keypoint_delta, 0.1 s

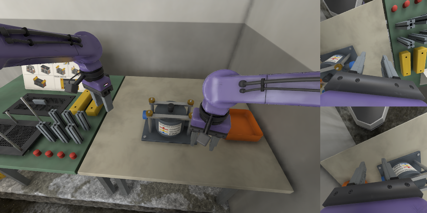R 133 389 254, 0 100 -1, -95 0 30, 46. L -212 362 404, 0 100 0, -84 0 54, 46. Base. Camera 556, 0 68 74, 100 0 0

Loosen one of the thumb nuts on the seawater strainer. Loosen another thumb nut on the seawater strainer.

R501496568484500474516500527 L534504503536501527468500473 B500500500
